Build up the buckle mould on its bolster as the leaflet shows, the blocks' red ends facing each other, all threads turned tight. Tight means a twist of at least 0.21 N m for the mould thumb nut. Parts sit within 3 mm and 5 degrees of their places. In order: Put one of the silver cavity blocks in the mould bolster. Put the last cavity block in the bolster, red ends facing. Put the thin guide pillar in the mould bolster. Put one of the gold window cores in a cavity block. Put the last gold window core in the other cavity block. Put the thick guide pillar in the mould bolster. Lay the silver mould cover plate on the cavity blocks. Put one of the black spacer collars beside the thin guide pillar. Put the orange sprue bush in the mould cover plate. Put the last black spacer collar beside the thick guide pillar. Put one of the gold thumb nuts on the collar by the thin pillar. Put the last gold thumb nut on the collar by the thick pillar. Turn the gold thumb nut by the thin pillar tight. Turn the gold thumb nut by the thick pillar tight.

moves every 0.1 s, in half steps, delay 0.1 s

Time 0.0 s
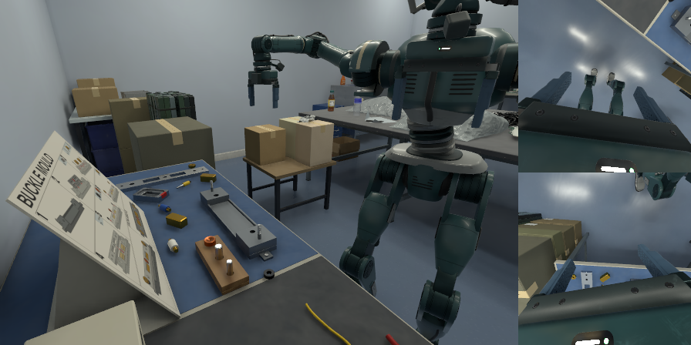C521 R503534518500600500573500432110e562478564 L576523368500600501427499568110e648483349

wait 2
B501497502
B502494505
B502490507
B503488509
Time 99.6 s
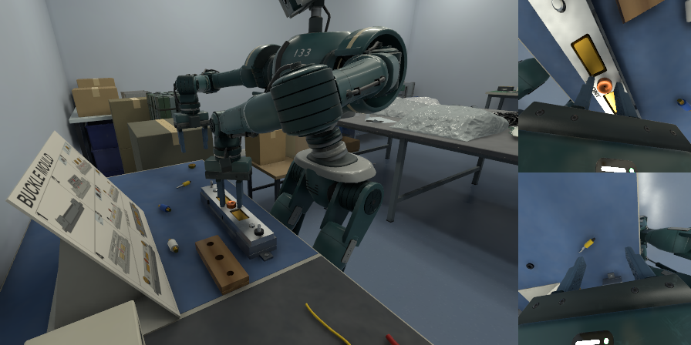C521 R441565479500600500587500549070e447511554 L480583409500600500401500517036e517510346

hold
R465510473500502500500 L500478500
R431520444500506500470 L499456498
R418524432500508500500e457520427 L503438490
R418524432500508500500e461516427 L512432482
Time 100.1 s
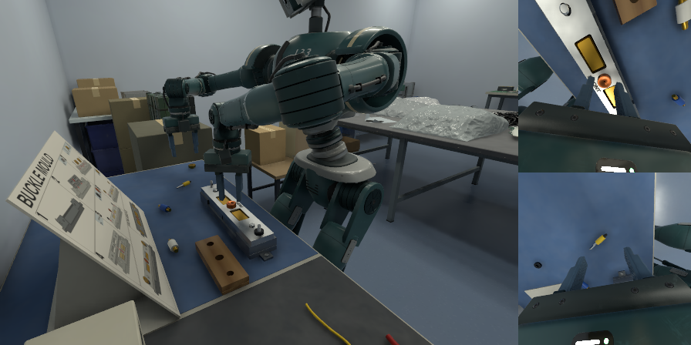C521 R432568472500600500588500547061e443514548 L480577409500600500401500517036e517507345

R418522432500508500500 L528450458
R417524430500508500500 L544478432
R417524430498506501500 L552492420
R420524431498506501500 L555494417
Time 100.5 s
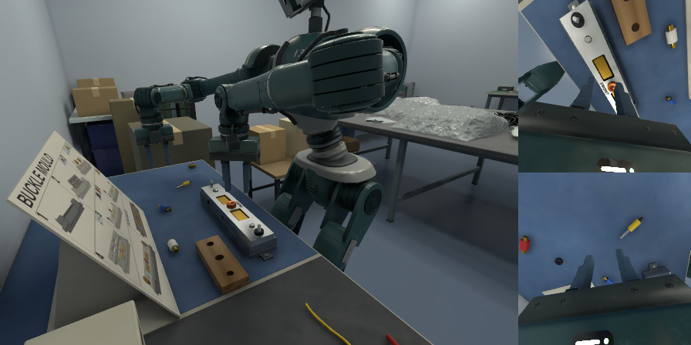C521 R414573457501600501591499542040e435518531 L487568398500600500401500517036e528501339

R418524432499508503500 L555494417e605490466
R417524430499508503500 L553494418e608490473
R417524430499508503500 L553494418e611494480
R422522437498506501500 L553496420e612502489
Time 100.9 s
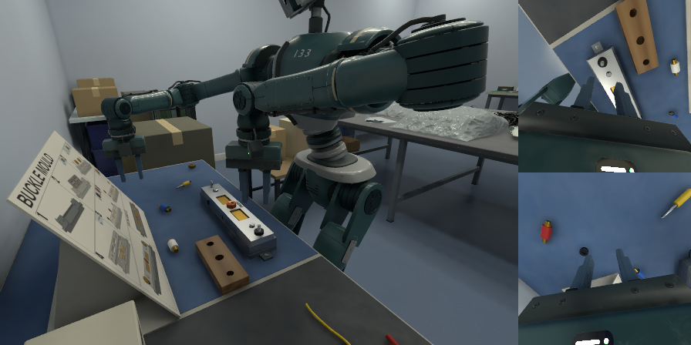C521 R397579443501600500593499537040e432521512 L498567380499600500402499517036e551500330

R451512460499504503500 L553496420
R481506486 L550496423
L530494453
hold
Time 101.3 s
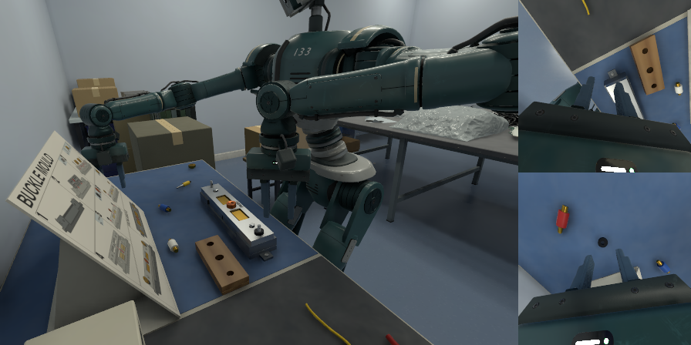C521 R388581436500600500594500535040e432520496 L509566363499600500401499517036e575500330

R498502501500500500500 L499500498
hold
hold
R497528503
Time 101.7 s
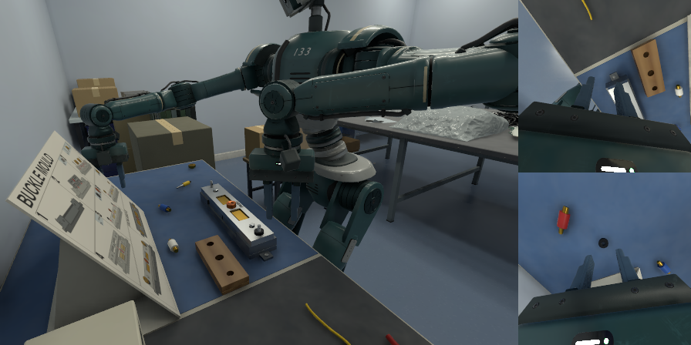C521 R388581436500600500594500535040e432520497 L510566362500600500402500517036e577500330

R494556507
R496564506 L498500501502500499500
R496552502
R498540501
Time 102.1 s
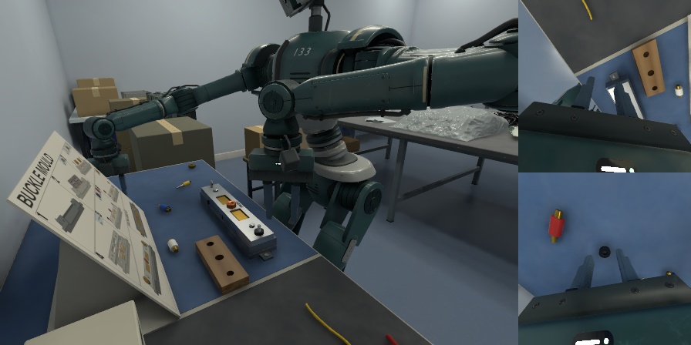C521 R387591437500600500594500535040e433524495 L509565363500600500401500517036e577500330

R500528500
R500514500
hold
hold
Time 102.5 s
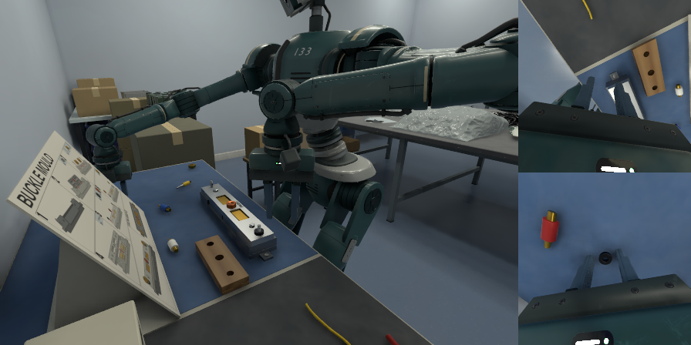C521 R387595437499600500594501535039e435526494 L510565363500600500401500517036e577500330

R502502499499500498461
R502500499
R500498500
hold
hold
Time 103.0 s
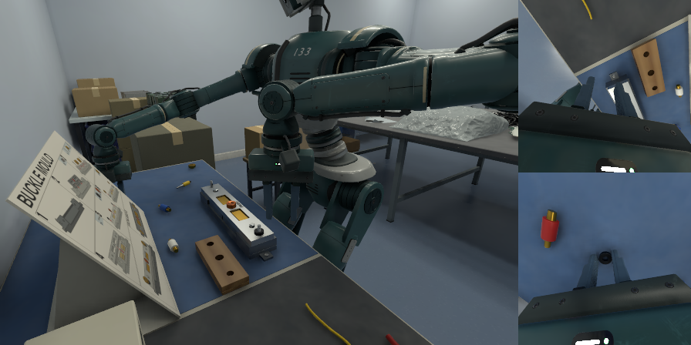C521 R387595437500600500594500535021e434526494 L509566363500600500401500517036e577501330

hold
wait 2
R500478500
R502454499500502500500
R511434500500510500500
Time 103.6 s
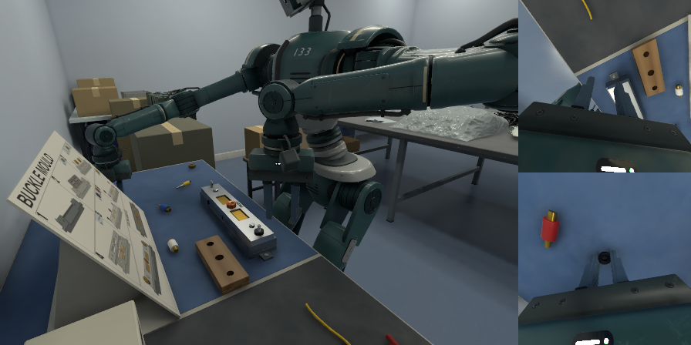C521 R387594437500600500594500535020e434526495 L509565363500600500401500517036e577500330

R527428502502518499500e488472533
R555444503502522499500e489478548
R587466505502524499500
R603478508502524499500
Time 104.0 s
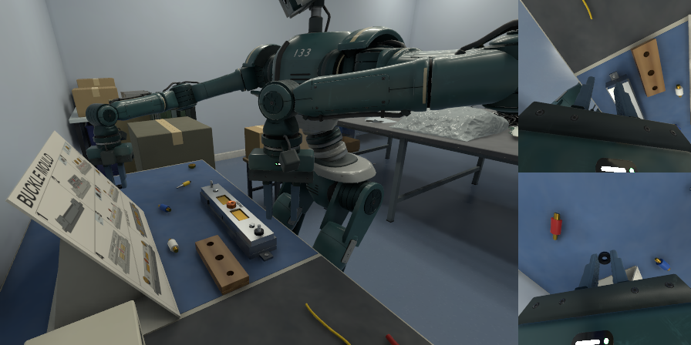C521 R393580437499600500597501524020e432521502 L509566363500600501401500517036e577501330

R603482508502522499500
R604484505501522497500
R606484504499524498500
R604482505499524498500
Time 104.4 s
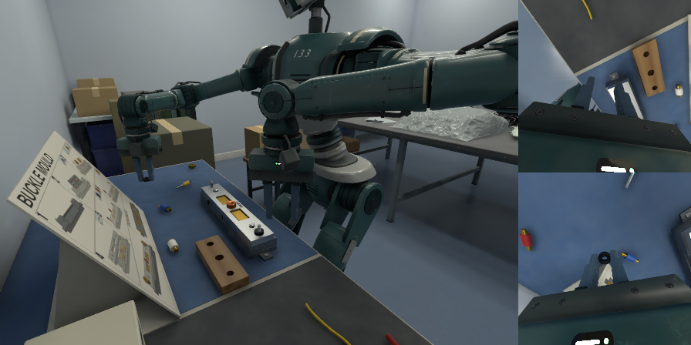C521 R415576438499600500600501507020e432522511 L509565363500600500401500517036e577501330

R604482505501522497500
R604484505502522499500e501502497
R606484504502524499500
R604482505501524497500
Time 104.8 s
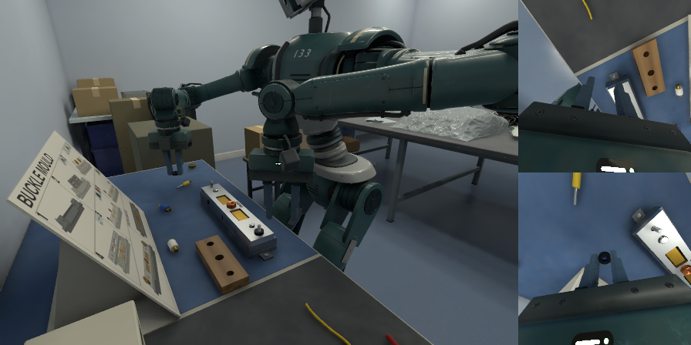C521 R438572439499600500599501489020e433523514 L509565363500600500401500517036e577501330

R599488505501522497500
R577516503500522500500
R548544502500522500500
R522536500499514498500
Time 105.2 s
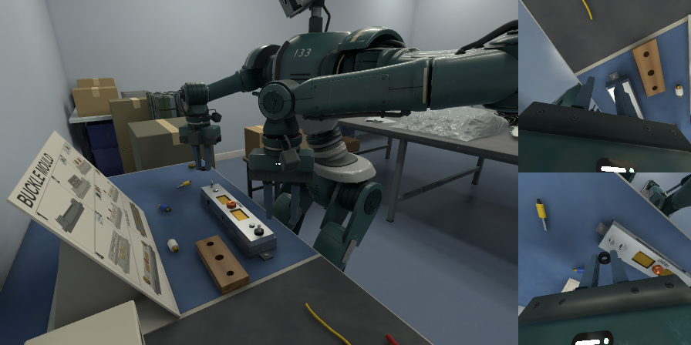C521 R458571440499600500596501472020e433526510 L510566363500600500401500517036e577501330

R506512500
hold
R500500500
R500502500
R500510500
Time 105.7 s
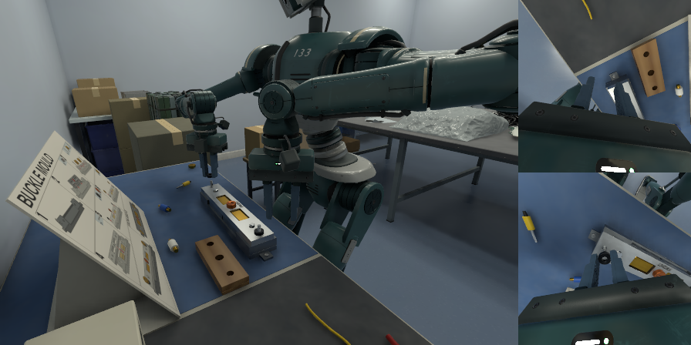C521 R461575440500600500594500467020e434529510 L509565363500600500401500517036e577501330

R500516500
R500518500
R500514500
R500512500
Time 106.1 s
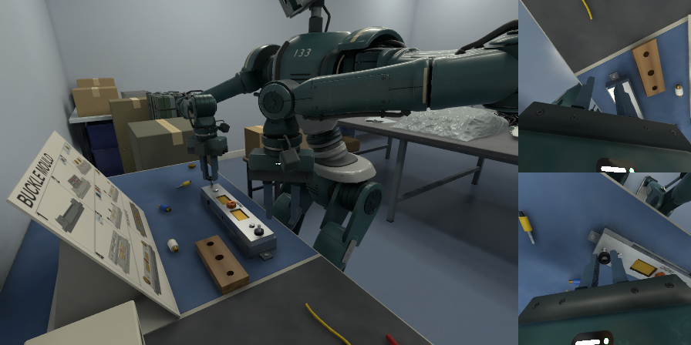C521 R461578440500600500594500467020e435531510 L509565363500600500401500517036e577501330

R500512500
hold
hold
R500508500
R500504500
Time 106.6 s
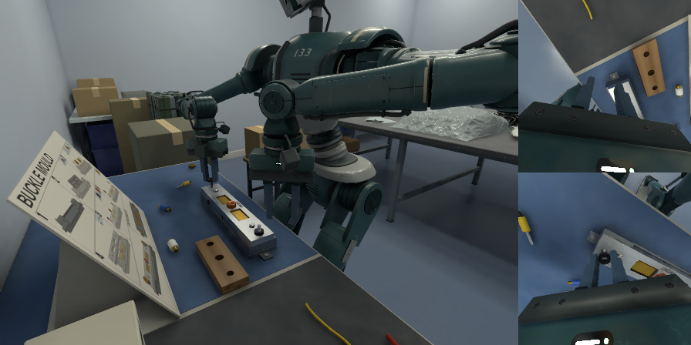C521 R461579440500600500594500467020e435531510 L510566363500600500401500517036e577501330

R498502496
R498502494
R500502496
R504502498 L500500500
R505502502
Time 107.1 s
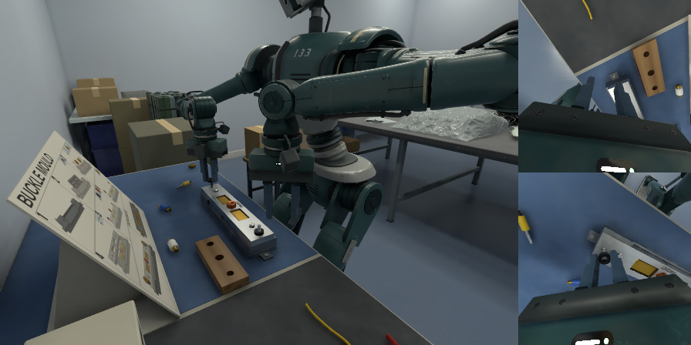C521 R461579439500600500594500467020e435531510 L510565363500600500401500517036e577501330

R506502504
R502502506
R500502506
R496504506
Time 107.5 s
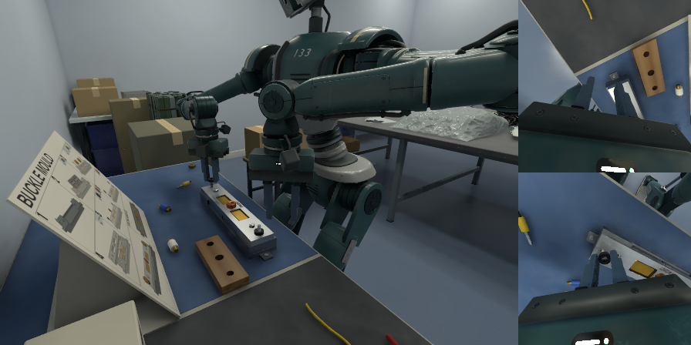C521 R462579440500600500594500467020e435531510 L510565363500600500401500517036e577501330

R495504504
R494502500
R495500498
R494500496
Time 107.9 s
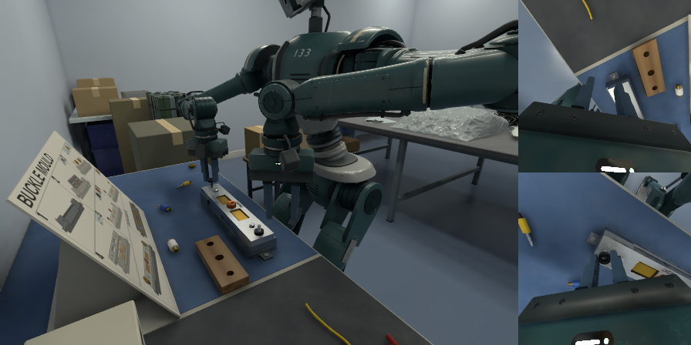C521 R461579440500600500594500467020e435531511 L510565363500600500401500517036e577501330

R495500493
R497500493
R499498492
R498498494
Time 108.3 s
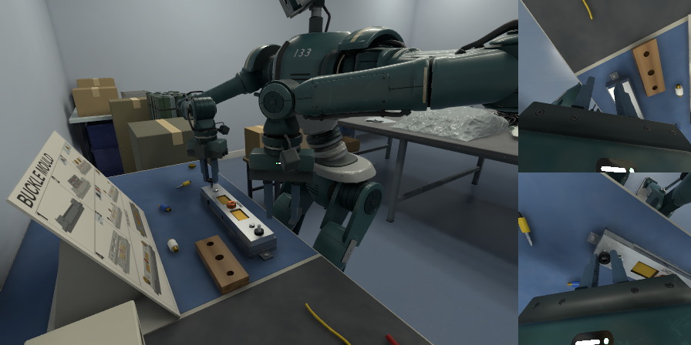C521 R461579440501600501594500467020e435531510 L510565363500600500401500517036e577501330

R499500498
hold
R499502498
R499504498
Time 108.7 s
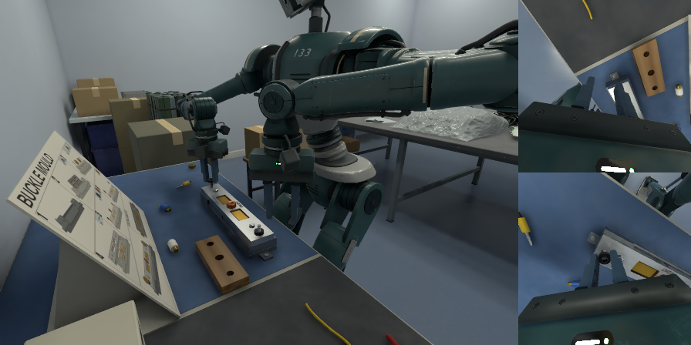C521 R461579440500600500594500467020e435531510 L510565363500600500401500517036e577501330

hold
hold
hold
R499510498
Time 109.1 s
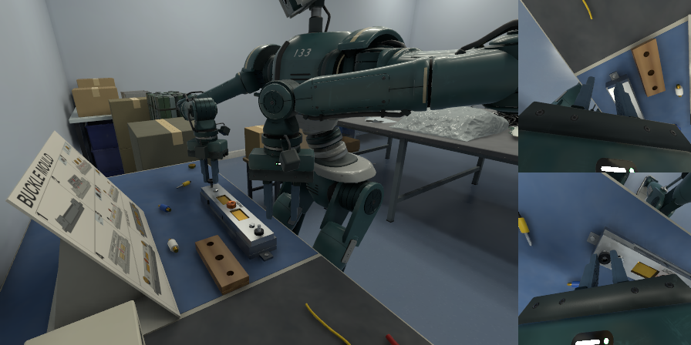C521 R461580440500600500594500467020e435531510 L510565363500600500401500517036e577501330

R499520498
R499526498
R499522498500502500500
R499514498
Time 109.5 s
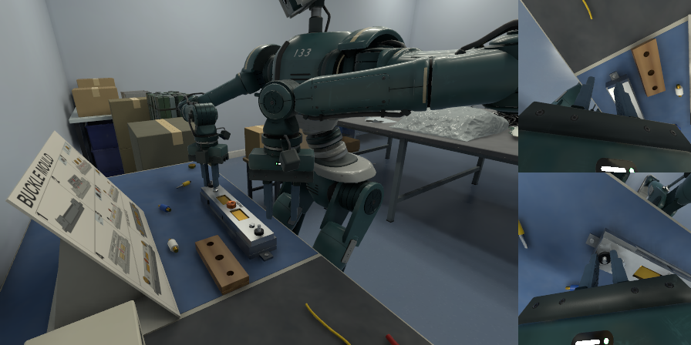C521 R461584440500600500594500467020e436533511 L510565363500600500401500517036e577501330

hold
hold
R500504500500500500510
R500502500
R498500501
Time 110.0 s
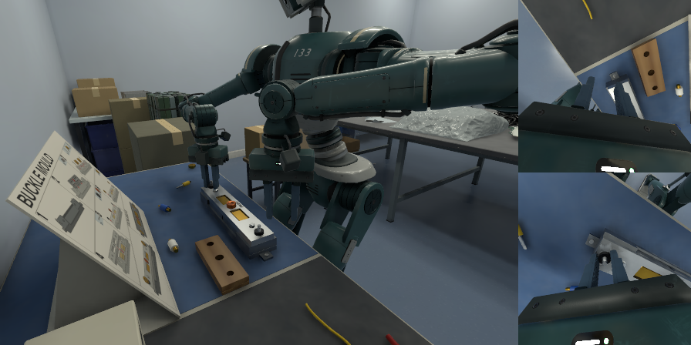C521 R461584440500600500594500466025e436533511 L510566363500600500401500517036e577501330

hold
hold
hold
hold
hold
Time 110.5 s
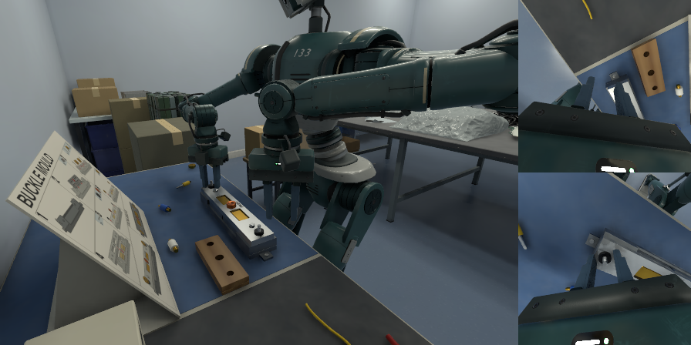C521 R461584440500600500594500466030e436533511 L510565363500600500401500517036e577501330

R500478500 L538500478
R501456502500500500518 L577500455
R497438510500496500500 L593500447
R489436526500494500500 L591500447
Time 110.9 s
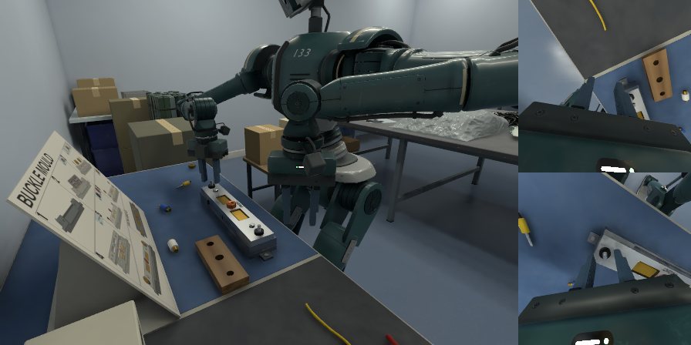C521 R461578440500600500594500466037e435532511 L520565356500600500401499517036e588502333

R475462554500494500500e496466558 L589500448
R464494580500494500500e507472596 L591500447e598518570
R461510594502494499500e520476613 L593500447
R460514597502494499500e531474613 L589500448
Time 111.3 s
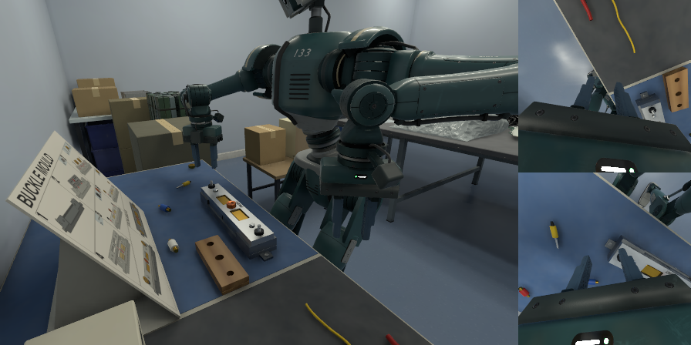C521 R455572454500600500596500471048e435525523 L540565345499600500402499517036e613505346

R459514595500494500500 L591502447
R457514596500494500500 L583502451
R457512596 L552500470
R457512596501496502500 L519500488
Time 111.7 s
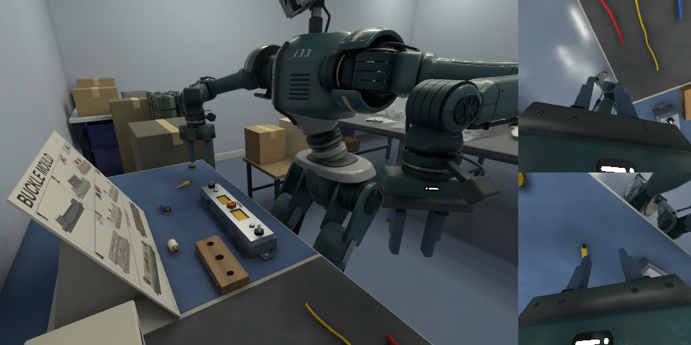C521 R446575475500600500597500475048e444518547 L558566334499600500401499517036e627507361

R459512595500494500500
R458512593502494499500
R457512596502494499500 L498500501
R457512596500494500500
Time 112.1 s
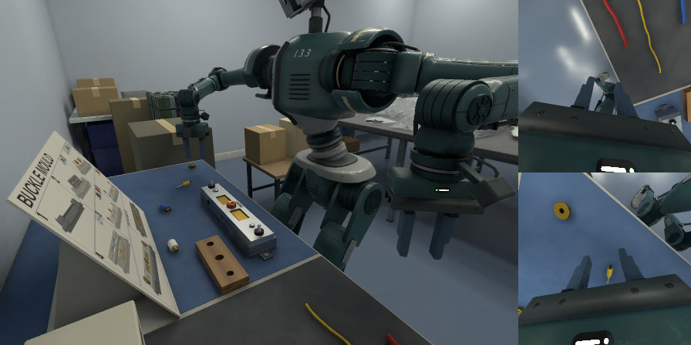C521 R437577496500600500598500479048e457509565 L559566333500600500401500517036e628507362

R457512596501494502500
R460512588501494502500
R475508556
hold
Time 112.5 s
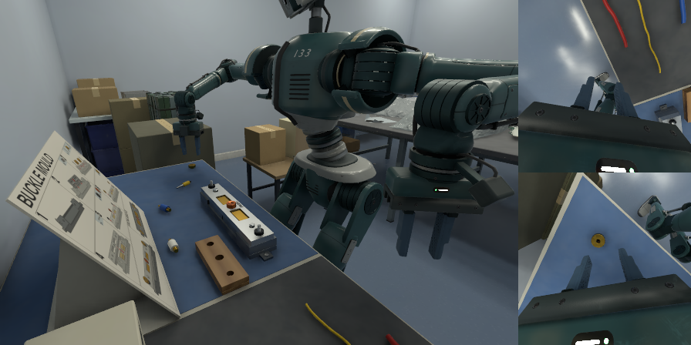C521 R428580515500600500599500483048e468501573 L559565333500600500401500517036e628507362

hold
hold
hold
R500500500
R497516503
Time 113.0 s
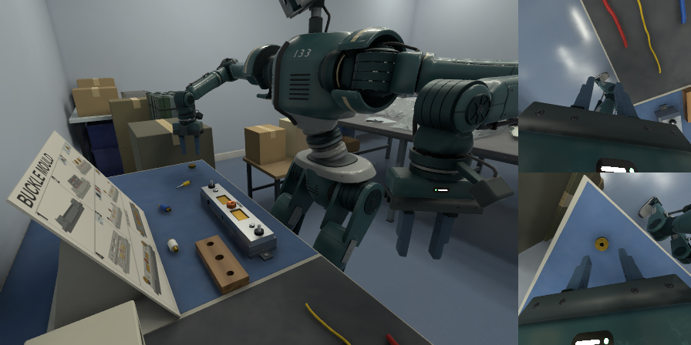C521 R428580516500600500599500483048e469500573 L559566333500600500401500517036e628507362

R494542507
R492558508
R495556504
R498544501
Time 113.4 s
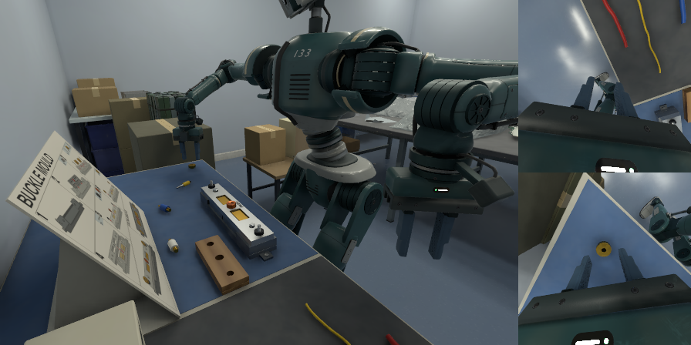C521 R427588517500600500599500483048e467502572 L558566333500600500401500517036e628507362

R500530500
R500516500
R500506500
hold
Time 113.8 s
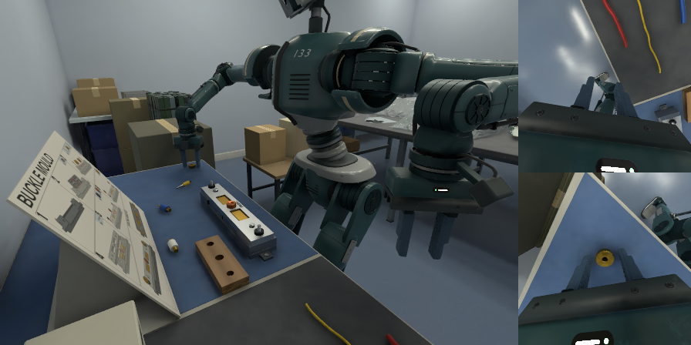C521 R427595517500600500599500483048e465504571 L558565333500600500401500517036e628507362

hold
R500500500499500498460
R500500500499500498460
R498500501500500500460
R500500500501500502463
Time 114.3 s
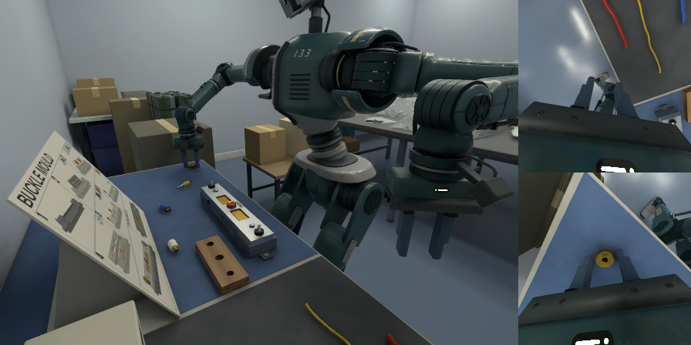C521 R427595517500600500599500483037e465504571 L559566333500600500401500517036e628507362

R500500500
hold
hold
hold
R501478502
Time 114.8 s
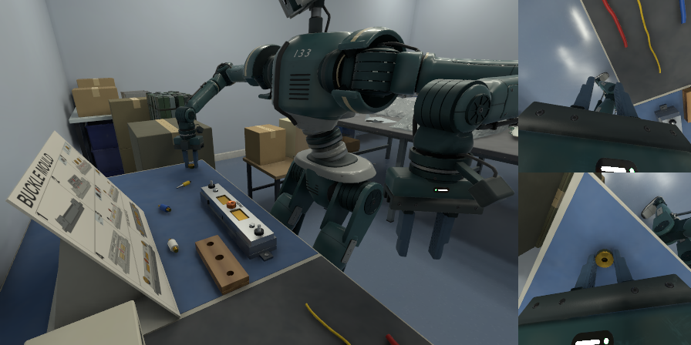C521 R427595517500600500599500483029e465504571 L559566333500600500401500517036e628507362

R502454499
R505434487500498500500
R513428473499494498500
R529446445499494498500
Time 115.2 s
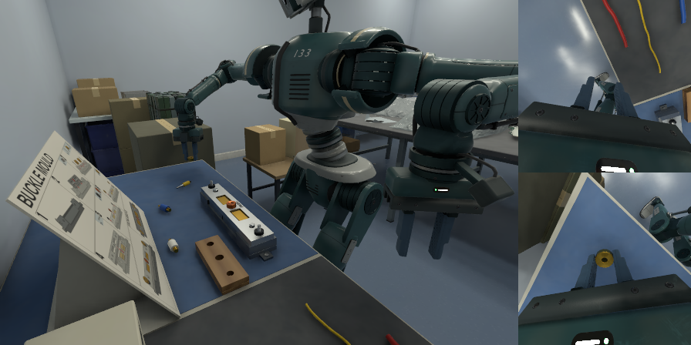C521 R428584515500600500599500484029e467501572 L559565333500600500401500517036e628507362

R543474420500494500500
R549486404500494500500
R548488402500494500500e441540455
R548488402500494500500e435542442
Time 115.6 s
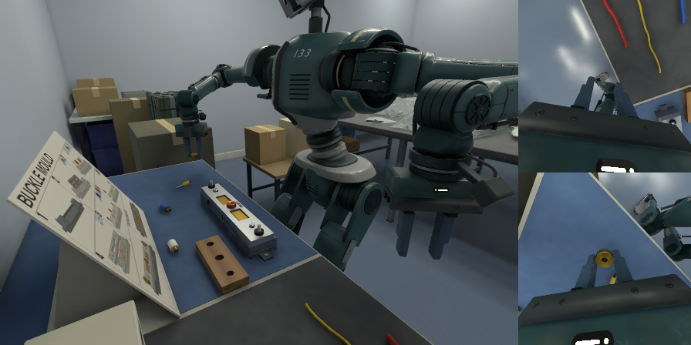C521 R437578498500600500599500489029e462506569 L558566333500600500401500517036e628507362

R548488402500494500500e434548430
R551488403500494500500e437552420
R551488403499492498500e439546408
R549488404e443540398
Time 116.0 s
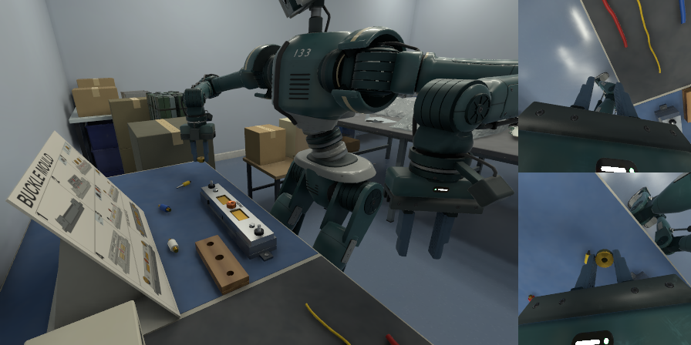C521 R448575476500600500600500494029e448516554 L558565333500600500401500517036e628507362

R549488404500494500500
R549488404498494501500
R550488401497494499500
R550486401499494498500
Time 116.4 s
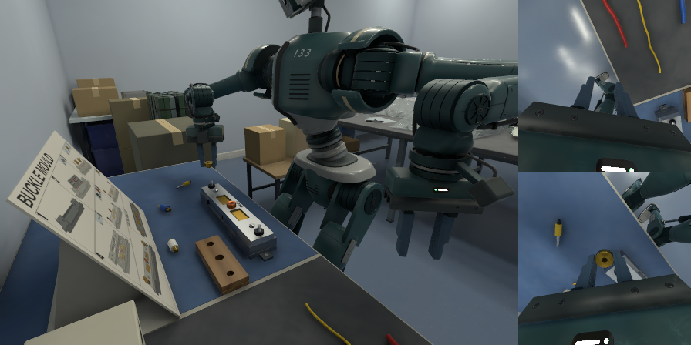C521 R458573455500600500600500498029e437524530 L558565333500600500401500517036e628507362

R550486401500492500500
R549488404500492500500e493492378
R551488403500494500500e500476379
R549486404497494499500e512484387 Le499506503
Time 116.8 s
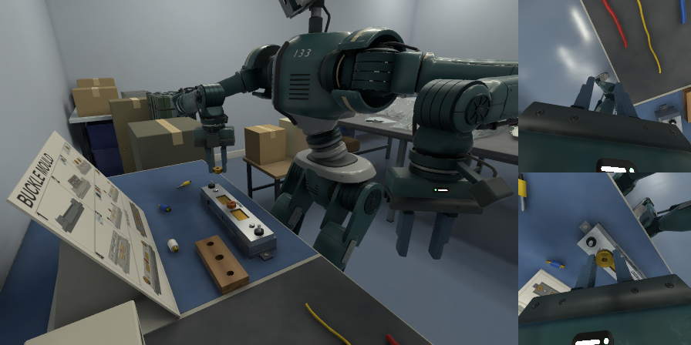C521 R469570434500600501600500503029e433527502 L558565333500600500401500517036e628507362

R551486403497494499500e524492391
R549488404497494499500
R550488401500494500500
R550486401500494500500
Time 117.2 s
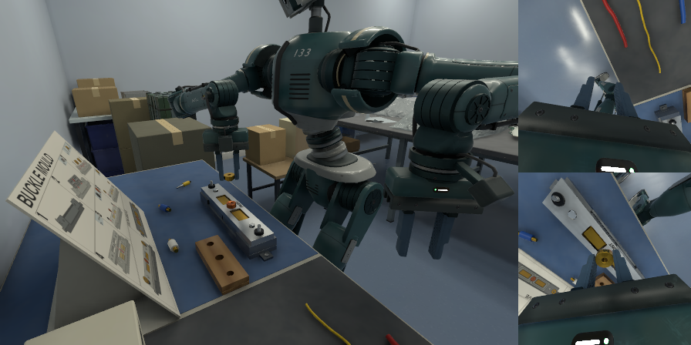C521 R480567413500600500600500507029e438524478 L558565333500600500401500517036e628507362

R550486401498494501500
R548486402497494499500
R548488402497494499500
R546494407497494499500
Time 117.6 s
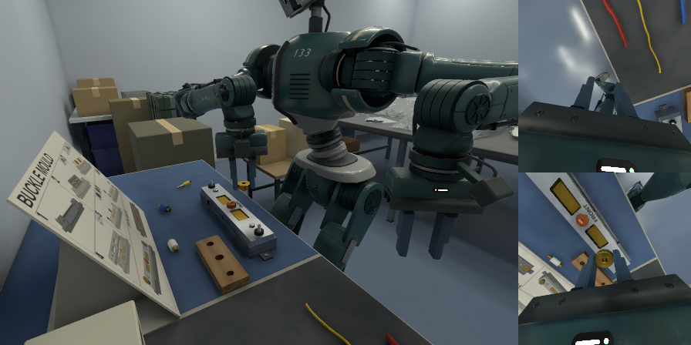C521 R491565391500600501599500512029e450521457 L559565333500600500401500517036e628507362

R541506416498492501500
R527542444498492501500
R513570473497494499500
R501556491
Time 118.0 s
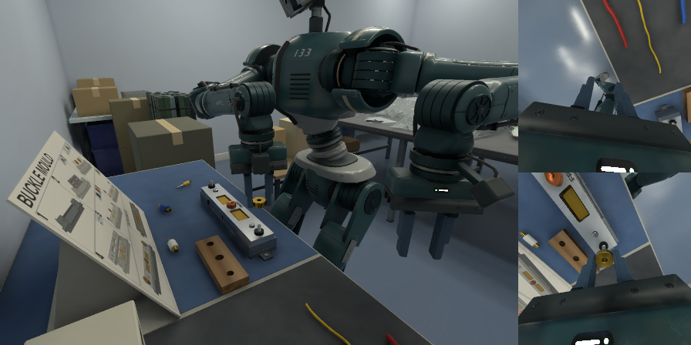C521 R498570377499600501599501517029e464519443 L559566333500600500401500517036e628507362

hold
R498502501
hold
hold
R496506500
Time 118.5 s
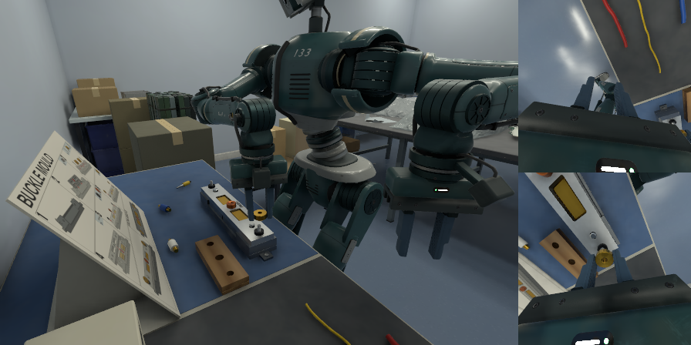C521 R498575376500600500598500518029e465523444 L559566333500600500401500517036e628507362

R493512499
R493516499
R497514499
R500512500
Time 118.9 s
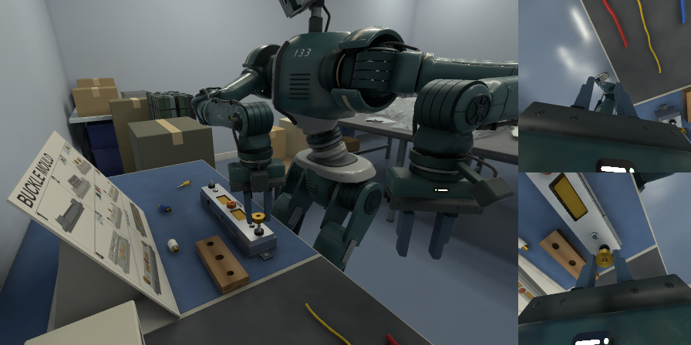C521 R497577376500600500598500518029e465524444 L559566333500600500401500517036e628507362

R500510500
hold
R498502501
hold
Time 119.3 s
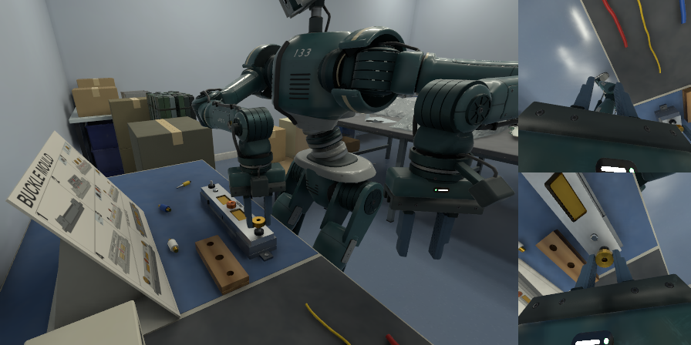C521 R497579376500600500598500518029e465525444 L559566333500600500401500517036e628507362

hold
R498506501
R498510501e499496498
R498508501
hold
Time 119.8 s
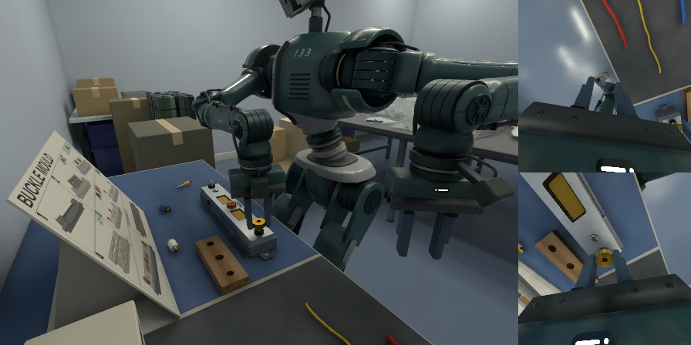C521 R498580376500600499598500518029e465525444 L559566333500600500401500517036e628507362

hold
R498502501503500501510
R500502500503500501509
R502500499
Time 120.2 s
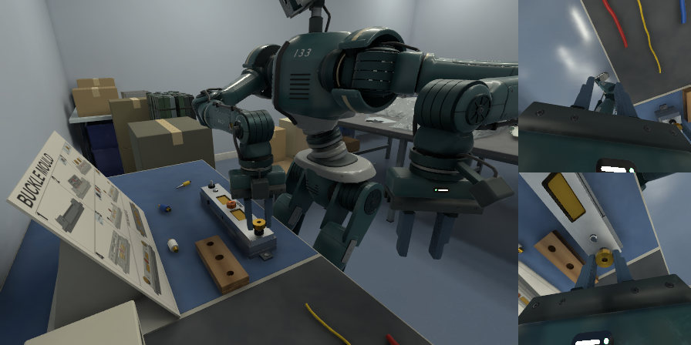C521 R497580376500600500598500518033e466524444 L559566333500600500401500517036e628508362

hold
hold
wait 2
R500478500
R497456503
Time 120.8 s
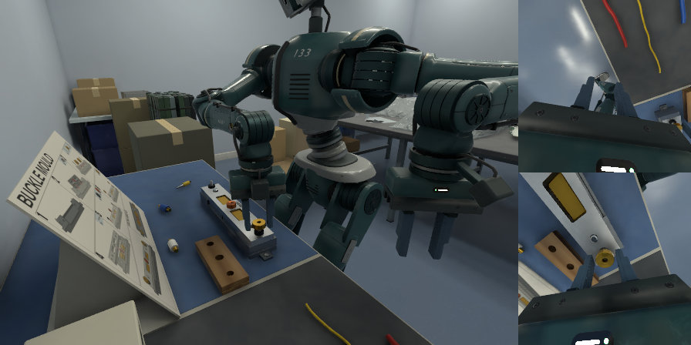C521 R497580376500600501598500518038e466524444 L559566333500600500401500517036e628508362

R490438513
R483432527
R469454556
R456484583
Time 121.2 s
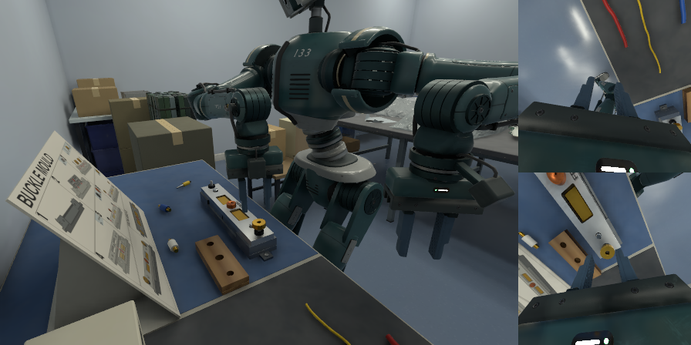C521 R496568379500600500598500518038e462519445 L559566333500600500401500517036e628508362

R447498597500500500500e423510581
R446500600
R448502599
R450502599
